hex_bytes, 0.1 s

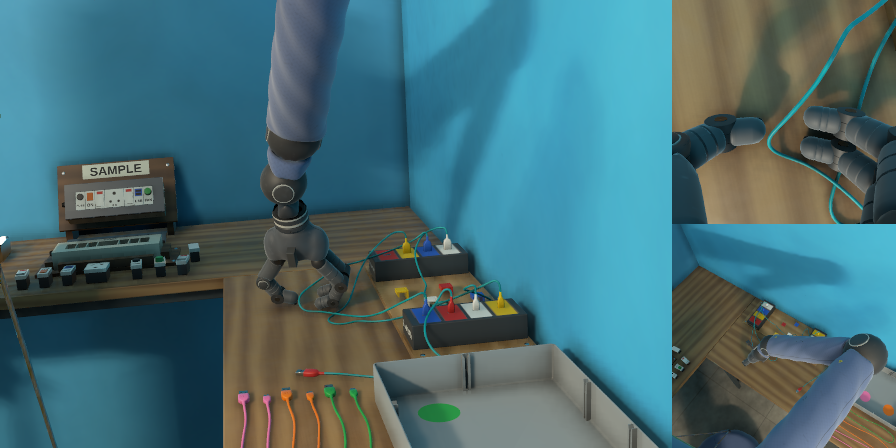R -84 527 1552, 7 92 39, 99 -1 -16, 32, tips 0 -28 159, 15 26 160, -15 26 159. Base. Camera 537, -2 24 97, 100 6 0

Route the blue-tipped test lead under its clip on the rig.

7F67F57F7800800800DB78008008008007F3800800800800800800800
